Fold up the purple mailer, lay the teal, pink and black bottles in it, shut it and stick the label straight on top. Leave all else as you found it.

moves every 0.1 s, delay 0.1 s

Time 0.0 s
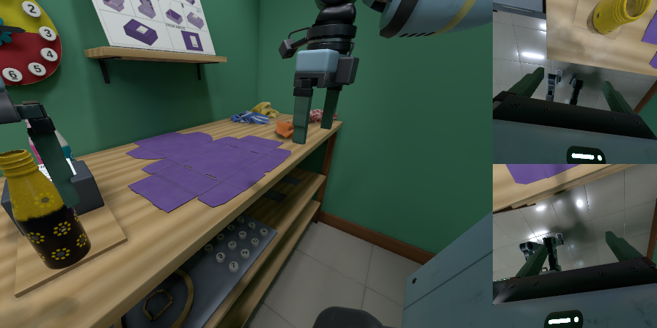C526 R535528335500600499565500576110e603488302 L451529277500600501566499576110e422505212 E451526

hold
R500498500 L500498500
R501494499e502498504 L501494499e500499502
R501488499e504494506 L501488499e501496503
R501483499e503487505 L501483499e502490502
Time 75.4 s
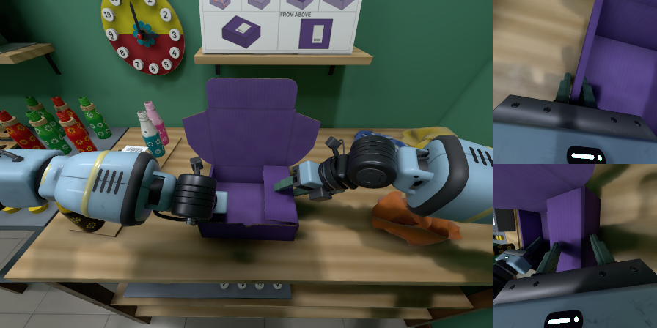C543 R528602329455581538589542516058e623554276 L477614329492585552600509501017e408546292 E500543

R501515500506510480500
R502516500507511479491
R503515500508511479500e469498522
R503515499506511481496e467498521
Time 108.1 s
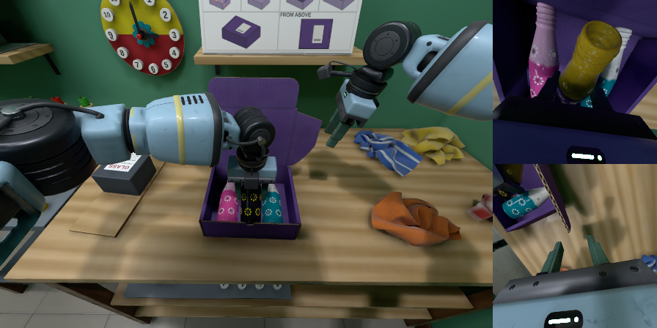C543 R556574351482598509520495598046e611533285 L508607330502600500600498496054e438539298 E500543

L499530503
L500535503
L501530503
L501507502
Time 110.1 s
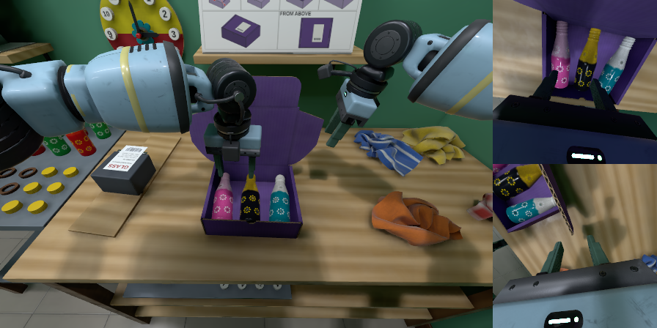C544 R556573351482598509520495598046e611533284 L489582331503600506599498486047e422526293 E500543

L446488502504509498460
L447487503505509498473
L447486506505510498500
L453486515506512498511e463500479
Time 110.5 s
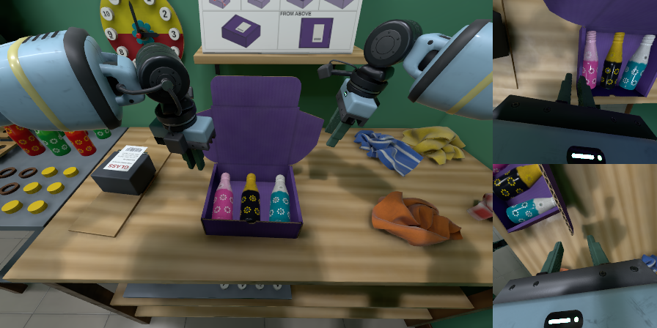C544 R556573351482598509520495598046e611533284 L466576333508599513596496472013e400526285 E500543

L462487525507513498536e476500485
L478490532506512498500e492501495
L492494533505510498537
L500495532505509499500
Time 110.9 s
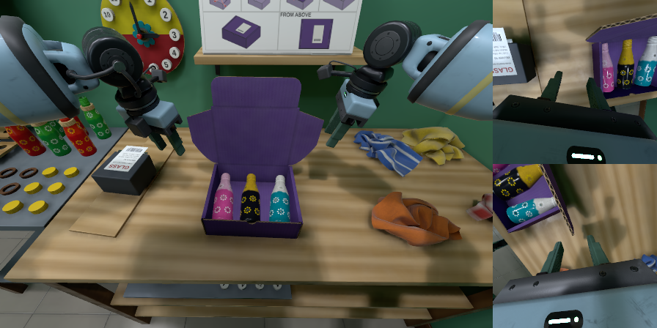C544 R556574351482598509520495598046e611533284 L458573346514597520589497455069e395527282 E500543

L501496528504508499500
L501498517
L500499506501501500500
L500500500501500500500
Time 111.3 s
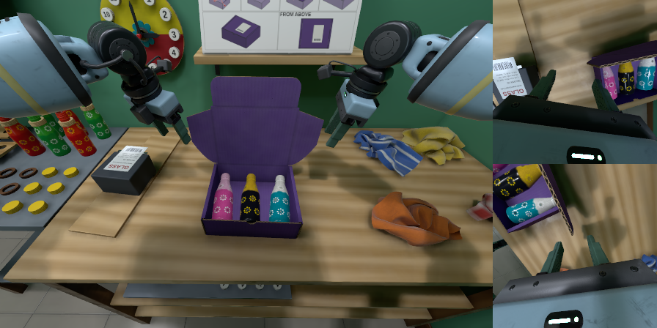C544 R556574351482598509520495598046e611533284 L458572353515596522587497450070e398528284 E500543

L500500499
R499500500 L502500501
R495500503500501500500 L512500505
R489500506 L522500509500501500500
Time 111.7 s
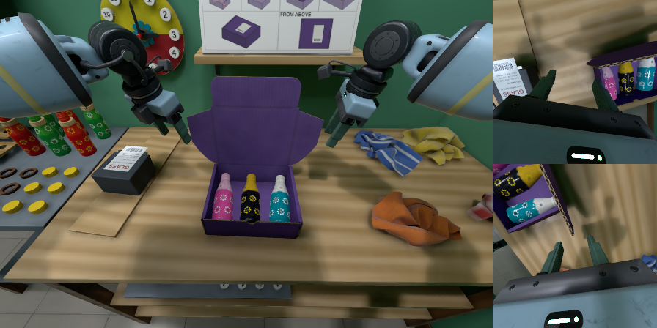C544 R555574351482598509521495598046e610533285 L460572353515596522587498450070e400528285 E500543

R484500507500501500500 L527500511501501500500
R481500506 L528500511
R479499504501501500500 L525500508
R480500502501501500493 L521500506500500500493
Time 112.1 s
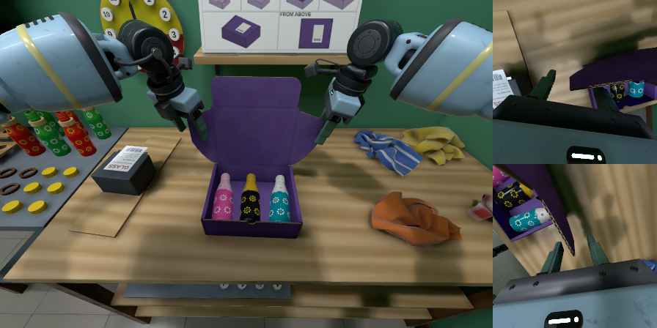C544 R546574354482598510522494597046e604533288 L473572358516596523586498450070e410528290 E500543

R488500501 L512500501
R496500500 L504500495500500500493
R500499498500500500493 L500499490
R500499497 L499499487500500500493
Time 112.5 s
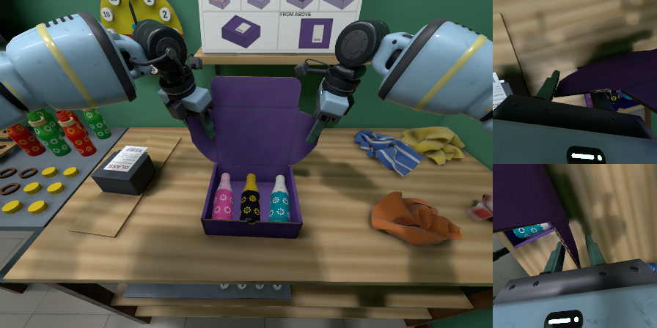C544 R545574353483598510522494597032e602533289 L475572355515596522586498450050e411527290 E500543

R500500498500500500493 L499500488
L500500491500500500493e493497496
R500500500500500500493 Le498496498
R500500500 L501500498500500500493
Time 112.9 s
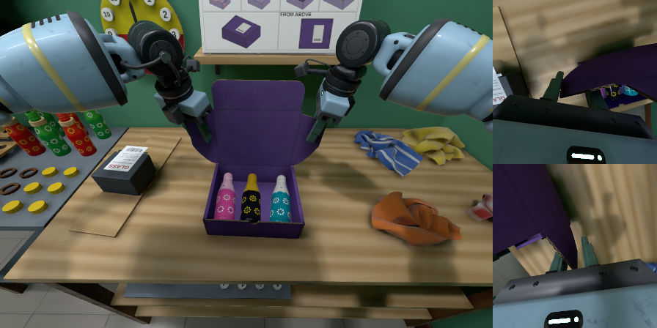C544 R544573353483598510522494597018e603533289 L474571352515596523586498450037e409526289 E500543

R500500500500500500493 L501500499
L501500500500501500493
R500500500500500500496 L501500500
R500500500 L501500500500500500493
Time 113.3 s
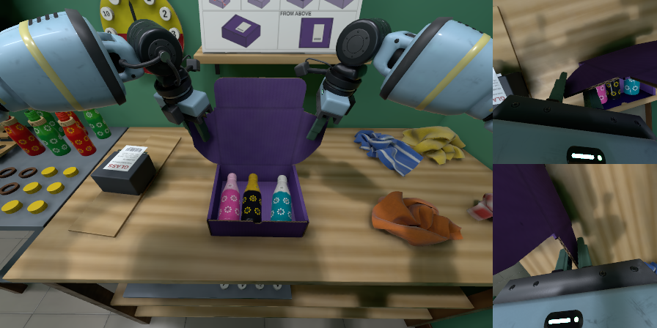C544 R544573353482598509522495597007e603533289 L475571352516596523586498449030e409526289 E500543

R501500501500500500497
L500500501500499500493
hold
L499499501500499500493
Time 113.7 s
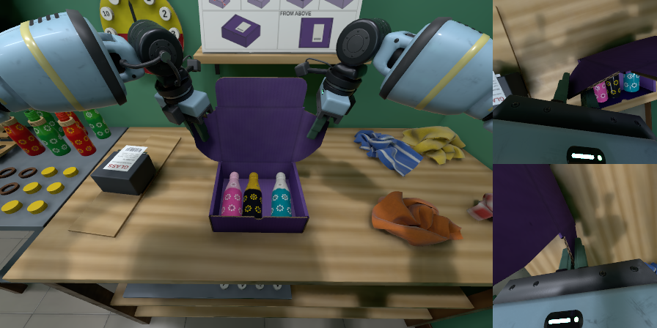C544 R545573353482598509522495597003e602533289 L475572352516596522586498449021e409526289 E500543

R499500499501500500497
R500500499 L498499500501499500493
L499499500
R501500499500503501504 L498499499501499501495
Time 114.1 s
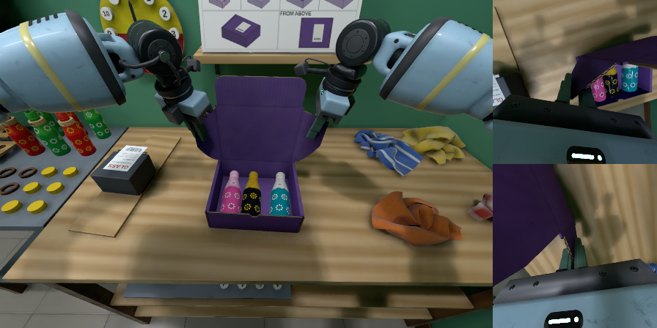C544 R544573353482598510521494598002e603533289 L475571352517596522586497448014e408526289 E500543

R499500491499515503500 L501499494502499501500
R497500483499528505500e517498490 L504499488504498501500
R493499480499537507500e519497489 L507500486504498501496
R490500482500541508500e514495491 L508500488503497501500
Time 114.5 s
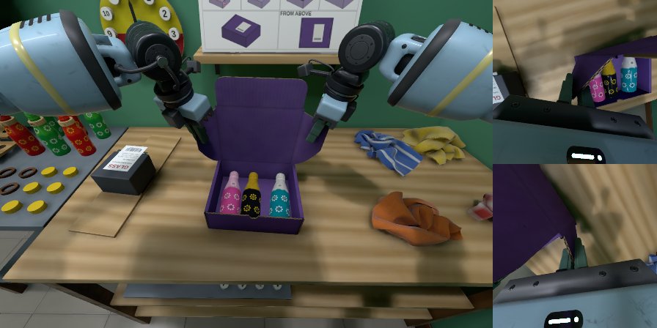C544 R543574348484597516555495584003e608532286 L477572348517595526586499449008e406525288 E500543

R488500486504542509500 L508502491503488501497
R486500488508541509500 L509502492504479500500
R486502489508541507500 L509502492504474499500
R485502490507542506500 L508502491504471498500
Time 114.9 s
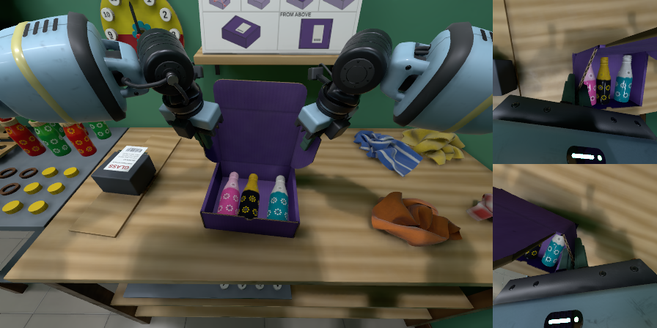C544 R537575341493594534596496529003e609530285 L481573344507593536597501477003e408523288 E500543

R484503491506543506500e483493508 L508503492503470497497
R485505492506543506500e478493510 L509504492503470496500
R488507490507534506500 L508506489505475496500
R492510487509521505500 L505509487507483496504
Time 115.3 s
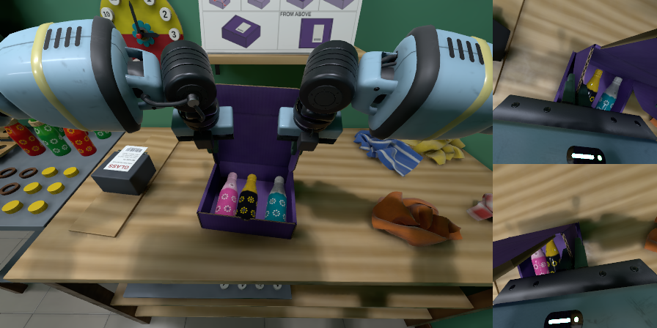C544 R532576338507590544597504476003e602528288 L485575340499589546599494515003e413521289 E500543

R495514485510510503500 L502512485508491497500
R497518484509503503500 L501514484507496499500
R500521484508498502500 L500516485507501500500
R501524484507494501500 L498517485508505502500e494502498
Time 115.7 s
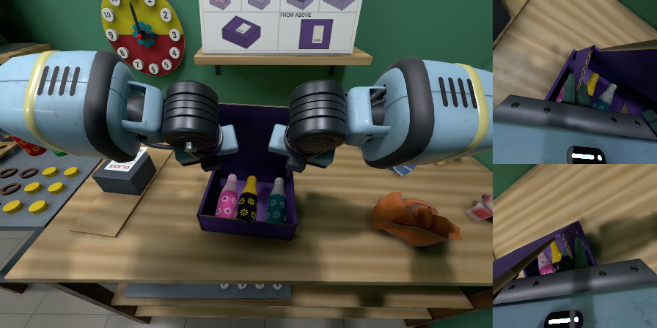C543 R531580333509581557596509473003e602530289 L485579334501582558598487518003e410523289 E500543

R502526485508492499500e511511497 L496519487508507504500
R503527487507492498500 L496520489508507506500
R503526489505491497500 L496519491507506507500
R504526491503491496500 L496518493506506507523
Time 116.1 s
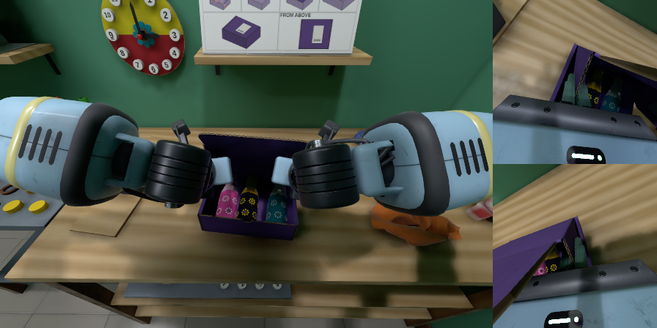C543 R532586327505568573599507486003e605533288 L484587328505570571599490503003e408525289 E500543

R503521494500494497500 L498512497503504506500
R502516498 L499506500
hold
L500501501
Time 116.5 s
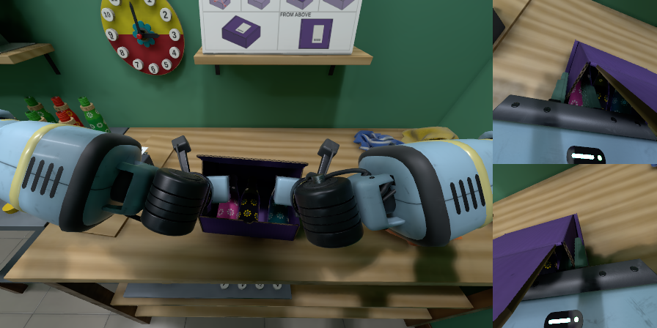C543 R532589325505565576599505490003e605535289 L483589328504569573600494500026e408526289 E500543

L500506486492502503500
L499513466483505506500
L498512467482504505500
L496506483486502503493
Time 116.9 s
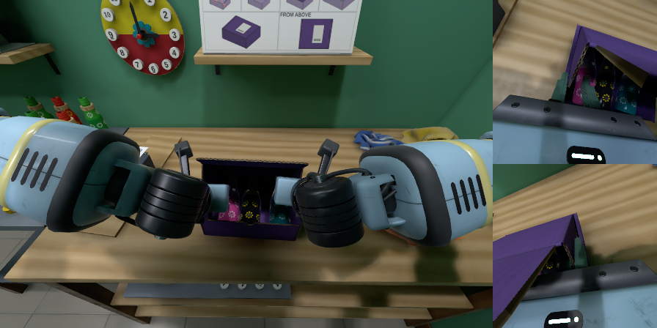C543 R532589325504565576599505490003e605535289 L482593316503582557600500496026e408525289 E500543

L485501497490501501500
L470499502493500500493
L459492501492500500500e460494474
L456483498489500500495
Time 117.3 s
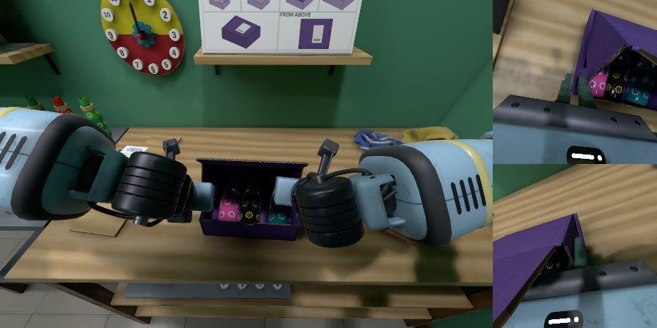C543 R532589325504565576599505490003e605535288 L471592316502588548600500496014e396524282 E500543

L469467493488500501500
L488453487487500501497
L511452486487500501500
L528460488489499501500e526472508
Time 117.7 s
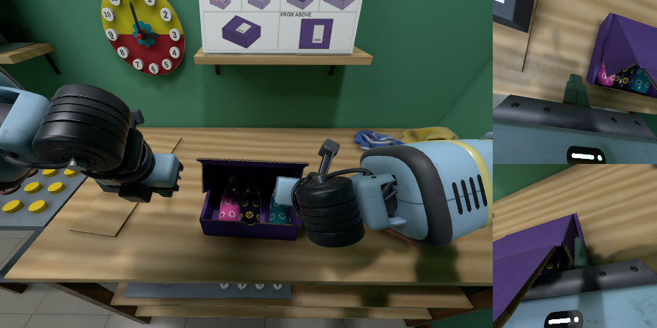C543 R532589325504565576599505490003e605535288 L465574311502595532600499495000e390516274 E500543

L543475493493499501500e541475518
L554489497e550482523
L559499500e555489524
L561501501e557492521
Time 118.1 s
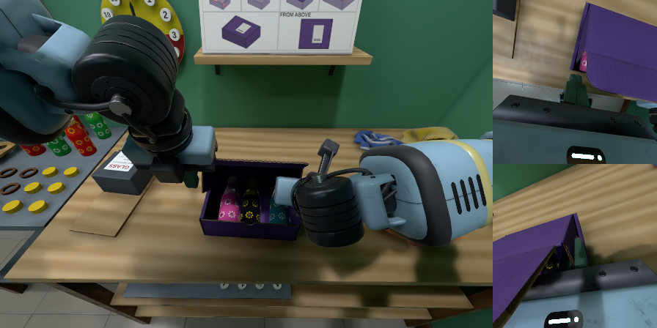C543 R532589325504565576599505490003e605535288 L486568309501597526600500496000e410507282 E500543

L554500501e551494515
L546500500
L529500500
L511501501
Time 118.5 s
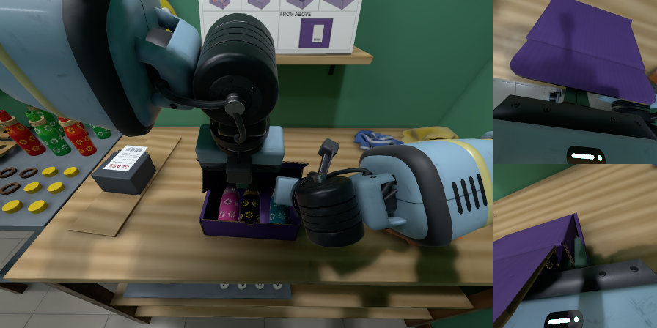C543 R532589325504565576599505490003e605535288 L505567308501597526600500496000e428506287 E500543

hold
hold
hold
hold
hold
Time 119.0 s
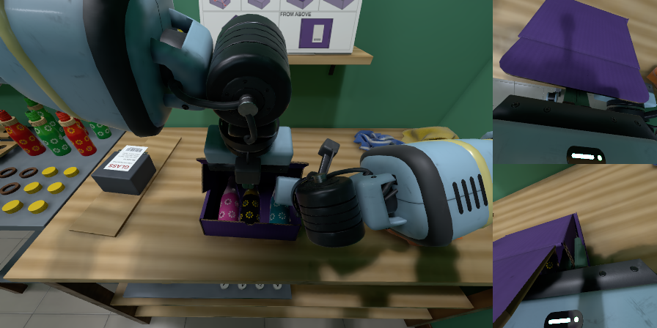C543 R532589325504565576599505490003e605535288 L505568308501597526600500496000e428506287 E500543

L500501502
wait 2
R502509501494500501506 L501513502497501500500
L502524501495502500500
L501522499494501500500
R502509501494500501523 L500513497495500500500
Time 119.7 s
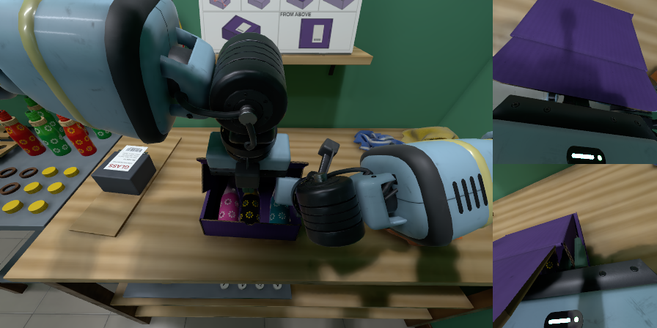C543 R532589325504566575599505491003e605534288 L505574308502598521600500495000e429510290 E500543

L500507497
L500503499499500501500
hold
R500502496498499500500
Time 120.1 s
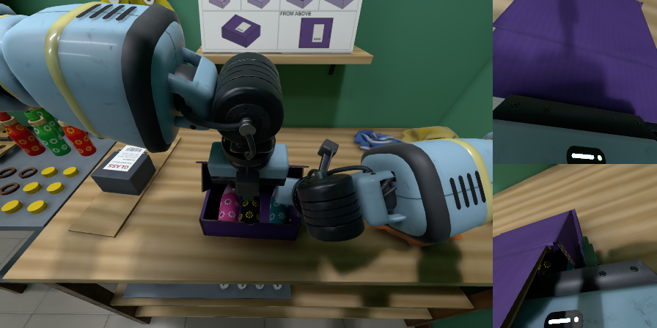C544 R532591325504569572599505490026e606535288 L505576307502598518600499494000e429511290 E500543

R498509477490498498500e497497501
R496514460482496496500e495496502
R497510468483497497500e498497501
R504504485487499499496e505498497
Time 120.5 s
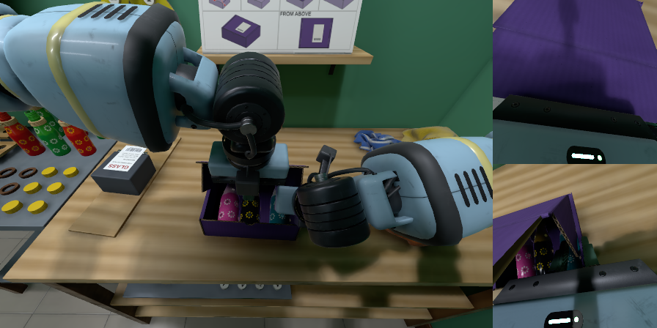C544 R531594314504580560600500494026e605534288 L505576307502598518600499494000e429511290 E500543

R522501495490500501500e526498485
R539499499493499502500e544500472
R545499507495494507500e560505456
R539502515496488513518 L500503499499500500500
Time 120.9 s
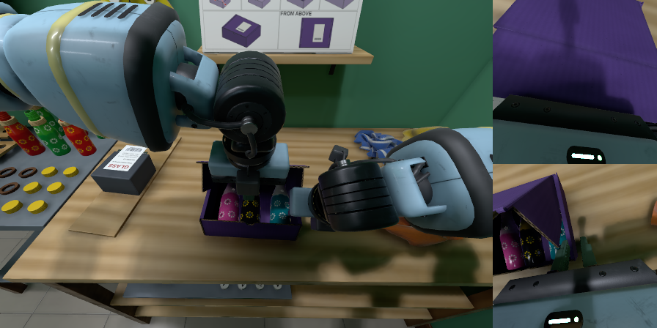C544 R542594312501587549600502496022e622535277 L505576307501598518600500494000e429511290 E500543

R522503524498481520500 L500508492496500501500
R505503530501476525534 L499513486493500501500
R498502528503478524500 L499515486492500501500
R498501523503482520500 L499513488493500501500
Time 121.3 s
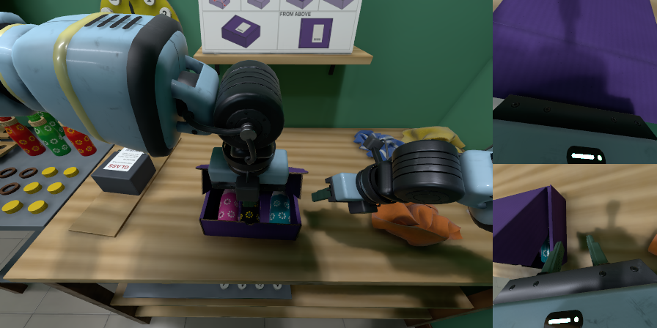C544 R549596323461582542592532523057e637542259 L505579303501599512600499494000e428514291 E500543

R498500520503484518500 L499513490495500501500e502504502
R499500518502485517517 L499512490495499501500
R499500517502485517500e498527501 L499511491495499501500
R498500518502484517500e494538504 L499511492496500501500
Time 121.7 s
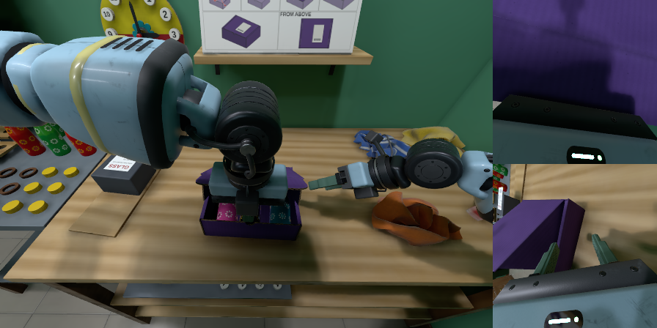C544 R549595332430564530570555545074e638550258 L505584298501600504600499494000e429516292 E500543

R499500517502484517518e489539508 L499510494497500501500
R499499518502483518500e483535514 L499507496
R500499519503482520500 L499504499498499500500
R499498520503482521514
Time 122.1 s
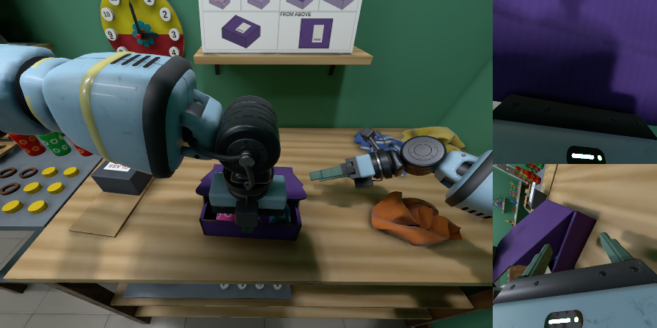C544 R549595340410542511539569561092e631565264 L505587296501600501600499494000e429518293 E500543

R492498520502484519500e460529531
R485499519502485517500e451527533
R476500515501488513500e449524530
R460501509500494507500e459519520
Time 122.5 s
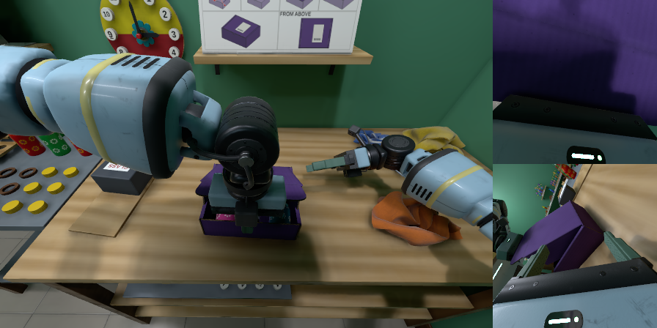C544 R545594347402519492509573567106e611577277 L505587296501600501600499495000e428518293 E500543

R453501502499499502500 L500504501
R461500494497500500500 L500512504
R476499491496500500500 L500519507
R490500495 L500520510
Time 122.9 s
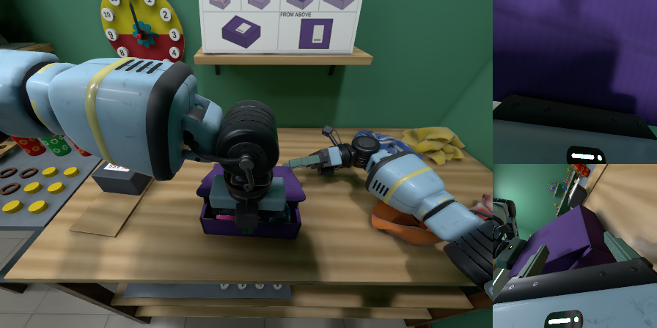C543 R528594347402515489504575566106e605581279 L505590297501600501600499494000e429520294 E500543

L501517514
L502513519
R495500495497498500500 L502508522498500501500
R495500495496497501500 L502506524
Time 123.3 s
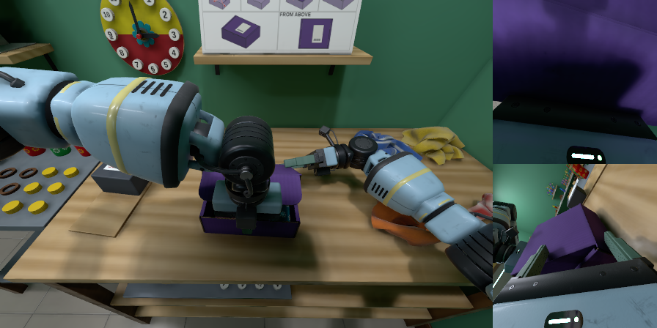C543 R528594347402515492506576565107e606581279 L505595303501600503600499494000e430523295 E500543

R496502495496497501500 L501502515
R497503495499497500500 L499492491
R497505493504497498500 L498477471e496481494
R498505493508495496500 L498457463
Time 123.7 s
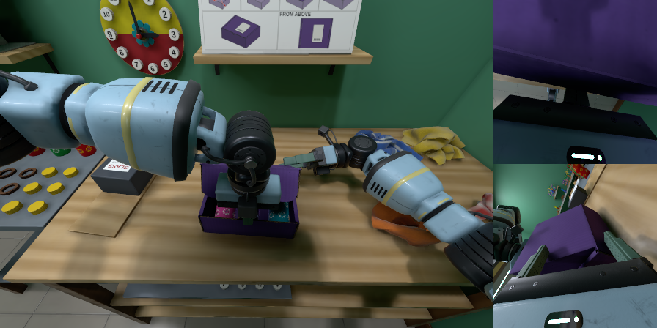C544 R526594346402515490505576565106e605581278 L505592300500600501600500495000e429521293 E500543

R499505494508494495500 L499451468
L499470482
R500503499502499499500
R501502500 L500499499
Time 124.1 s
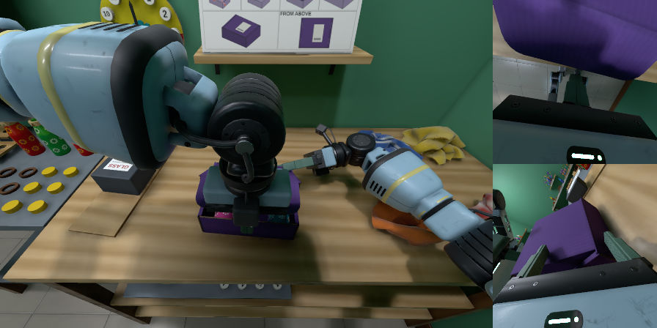C544 R526594345403520486504571570106e605580279 L504579291500600501600500495000e428513291 E500543

hold
hold
hold
L501499499
hold
